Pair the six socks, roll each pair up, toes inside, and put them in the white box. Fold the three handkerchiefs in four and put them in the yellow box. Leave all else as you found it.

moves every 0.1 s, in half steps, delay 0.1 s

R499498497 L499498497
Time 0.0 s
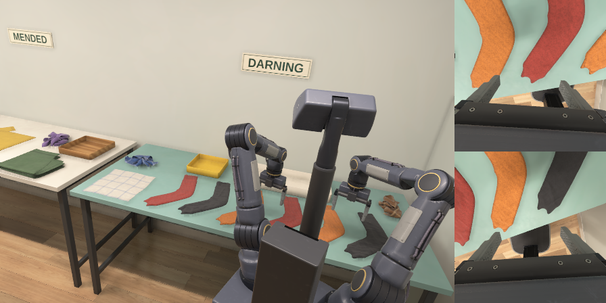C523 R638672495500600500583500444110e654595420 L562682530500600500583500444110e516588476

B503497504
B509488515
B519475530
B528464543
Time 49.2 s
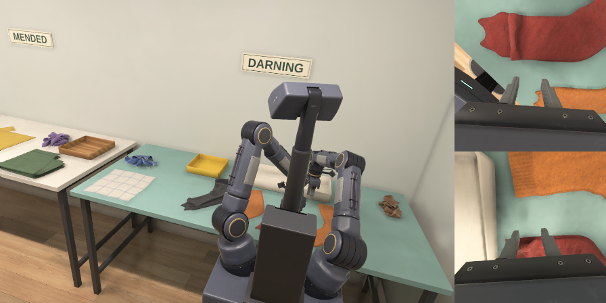C523 R627702574500600500491500400039e629617500 L587702514499600500587501550040e533590494

R558508481500498500500 L561508476
R556510480500498500500 L560510475501498498500
R557510478 L560512475
R559512479501498498500 L560514475500496500500
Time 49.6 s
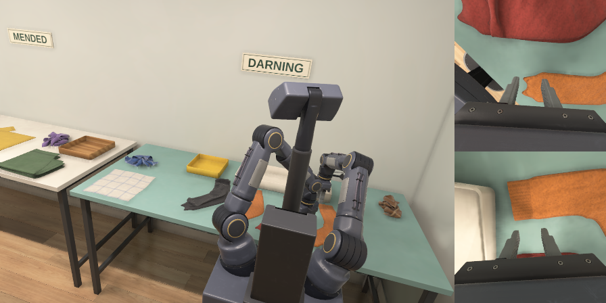C523 R639704570500600500493500400039e636616497 L600704510499600500586501551040e544593493

R554512480501498498500e534506489 L553514477
R535508487 L533510486
L512502493
L498498499499500497500
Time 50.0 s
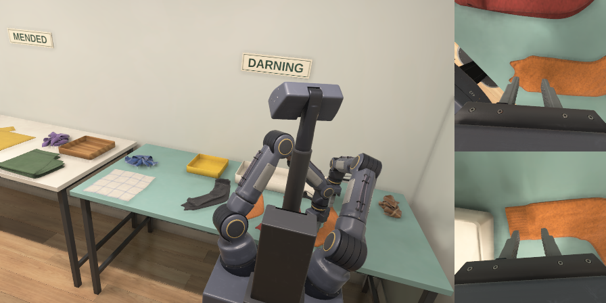C523 R650707567500600500494500400039e642617495 L611707505499600500585501553040e553597491

R496498499500500500500
hold
hold
hold
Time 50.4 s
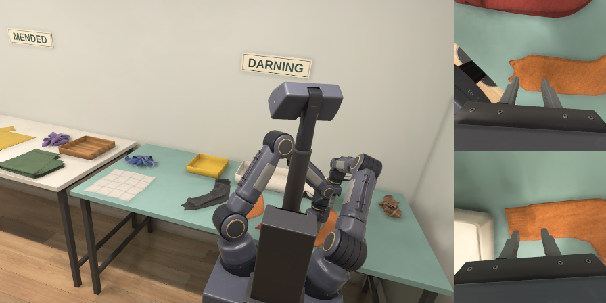C523 R650707567500600500494500400039e642617495 L611707505500600500585500553040e553597492

hold
R496498499 L496500499
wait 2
L498498499
hold
R498504499 L498504499
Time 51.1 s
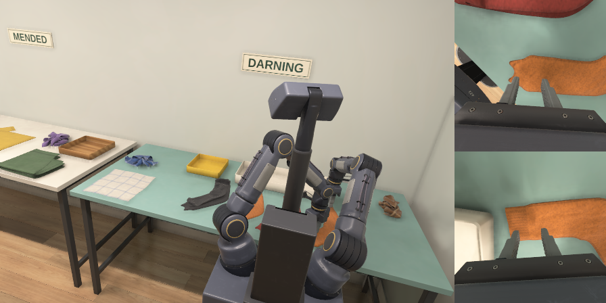C523 R650707567500600500494500400039e642617495 L610707506500600500585500553040e552597492

R499516497 L498518499
R499528497 L497528498
R501532498 L497530498500502500500
R501530498 L497530498
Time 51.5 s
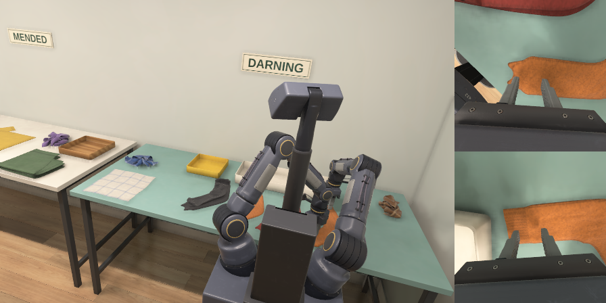C523 R650711567500600500494500400039e642618496 L610711506500600500585500553040e554598492

R502530497 L496530499
R499524497 L498524499
hold
hold
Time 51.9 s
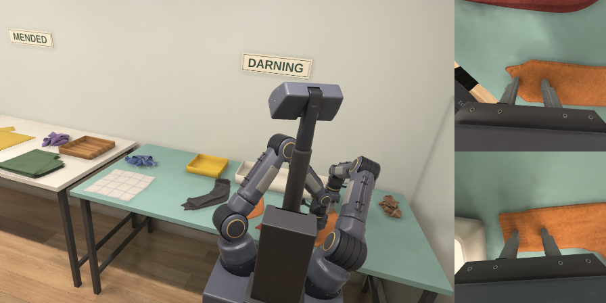C523 R651717567500600500494500400039e643621498 L610717505500600500585500552040e557601493

R498496499
hold
R498500499
R498502499 L498502499
R498504499 L498504499
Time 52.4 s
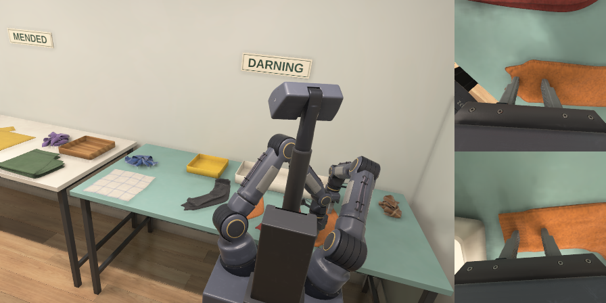C523 R651717567500600500494500400039e643621498 L610717505500600500585500552040e558601493

R498504499 L497504501
R498504499 L497504501
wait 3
R499504497500500500497 L498504499500500500497
R498504496500500500496 L500504500
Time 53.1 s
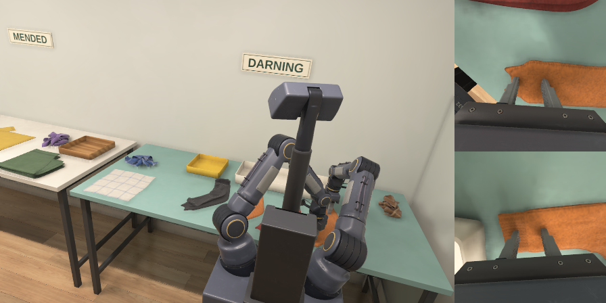C523 R651717567500600500494500400040e643621498 L610717506500600500585500552040e558601493

R497504493500500500508 L502502501
R498504492500500500497 L503502502502500501496
R498504492 L503504502502500501497
R498504492
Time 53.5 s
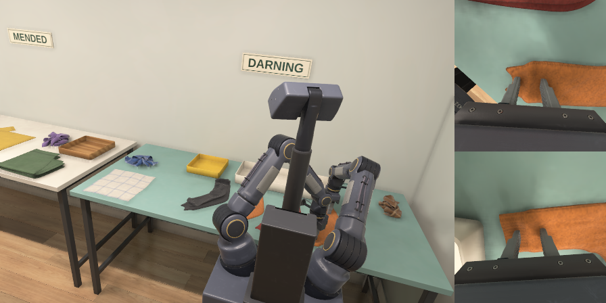C523 R651717566500600501494501400035e643621497 L611717506500600500585500552034e558602493

R498504492 L502504501500500500497
R498504492500500500497 L502504501
R497504491 L502504501499500502497
R498504492498500499497 L503504502
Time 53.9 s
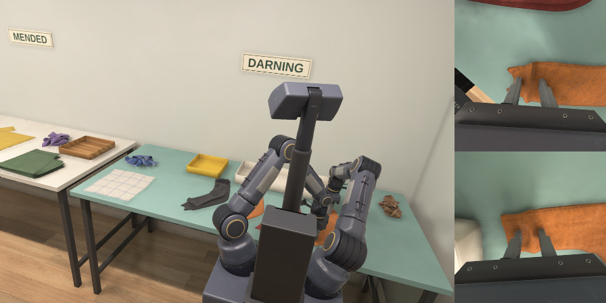C523 R651717565500600501494501400030e643620497 L612717506500600500585500552028e559602493

R498504492 L503504502500500500497
R498504492500500500497 L503504502
R497504491 L502502501500500500497
R497504491500500500497 L502502501
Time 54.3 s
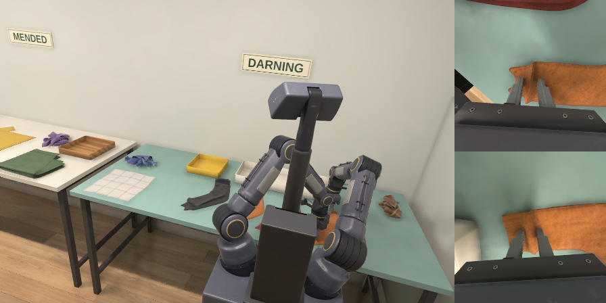C523 R651717564500600501494501400024e643619496 L613717507500600500585500552022e560603494

R497504491 L502504501500500500497
R498504492497500501497 L503504502
R498504492 L503504502500500500497
R498504492500500500497
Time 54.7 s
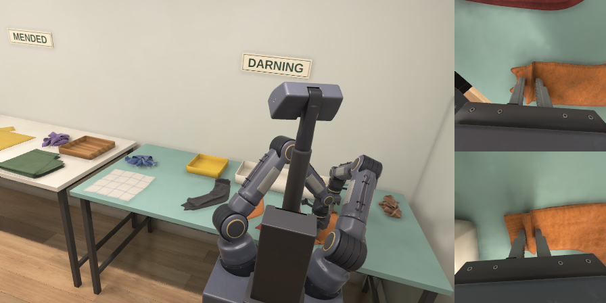C523 R650717563500600500494500400018e643618496 L614717508500600500586500552016e560603494

R497504491 L502504501500500500497
R497504491500500500497 L502504501
R497504493 L502504501500500500497
R499504494498500499497
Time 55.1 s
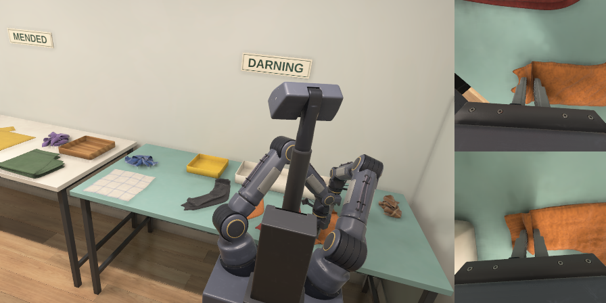C523 R650717562500600501493501400012e643618495 L615717508500600500586500552010e560603494

L498504499500500500497
R498504496500500500497
hold
hold
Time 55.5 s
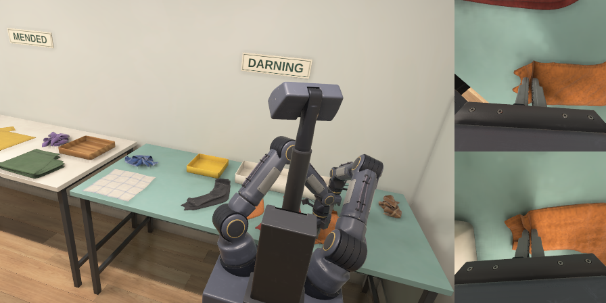C523 R650717562500600501493501400004e643617495 L615717508500600500586500552006e560604494

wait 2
R497504498497500501497 L496504499499500502497
hold
R497504498500500500500 L497502498500500500500
R497504498500500500506 L497504498500500500506
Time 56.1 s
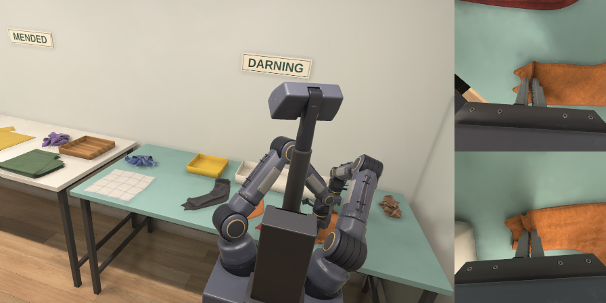C523 R650717562500600500493500400003e643618495 L615717508500600500586500552006e561604495

L497504498500500500506
hold
L498504499500500500506
hold
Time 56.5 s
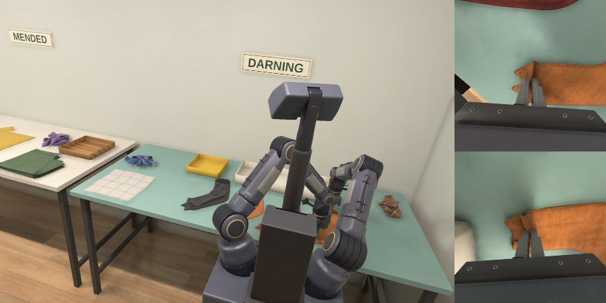C523 R650717562500600500493500400004e643618495 L615717508500600500586500552005e560604495

hold
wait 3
R497474498 L497474498
R497446498 L497446498
R497426498 L497428498
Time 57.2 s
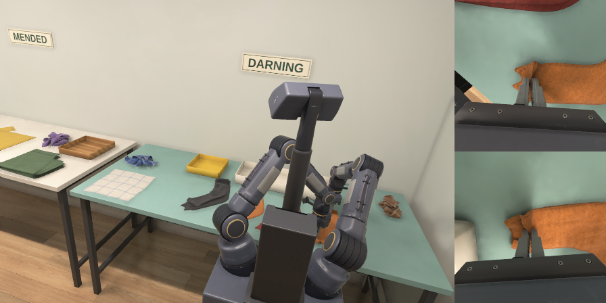C523 R650714562500600500493500400004e643617494 L615714508500600500586500552005e560603494

R497424498 L498426499
R498426499 L498426499
R496428499 L496428499
R487430501 L487430501
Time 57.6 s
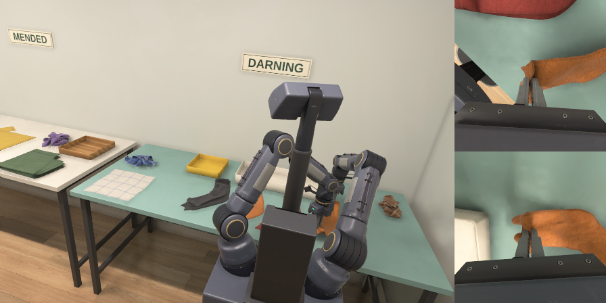C523 R650699561500600500493500400004e642611490 L615699508500600500586500552005e552597491

R475432505 L477432506
R463440509 L463442509
R454446513 L452448514
R442458515 L444460516
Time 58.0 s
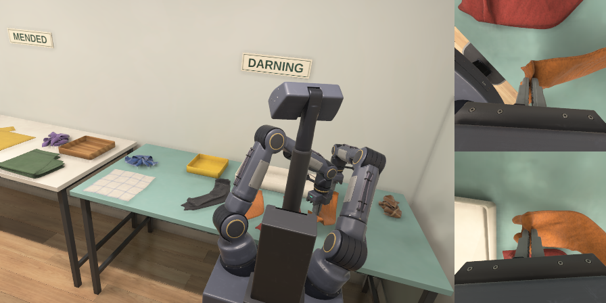C523 R645686563500600500493500400004e639607487 L609686510500600500586500551005e544592489

R437468516 L439468517
R433478518 L433478518
R432488520 L432488520
R429494521 L429494521
